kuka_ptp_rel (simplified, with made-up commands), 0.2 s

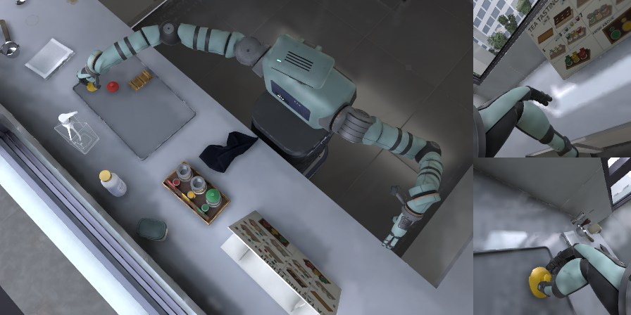R joints 75 83 -74 48 94 -64 69, 568 -696 34, 0 0 -100, 50 -87 0, 23, tips 13 21 105, 17 57 106, 4 58 105. L joints -35 57 80 124 117 -109 48, 253 562 145, 0 0 -100, -94 -34 0, 81, tips 13 10 103, 18 -89 104, 3 -89 105. Torso joints 171. Base. Camera 781 306 1479, -26 -22 -94, -68 73 2

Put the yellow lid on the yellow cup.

R: PTP_REL {A1 -0.40, A2 -0.32, A3 -0.04, A4 -0.18, A5 -0.21, A6 0.50, A7 0.07}
R: GRIP(17.1)
R: SET_index({index_x 0.0, index_y -2.4, index_z -0.5})
R: SET_middle({middle_x 0.0, middle_y -2.0, middle_z 0.0})
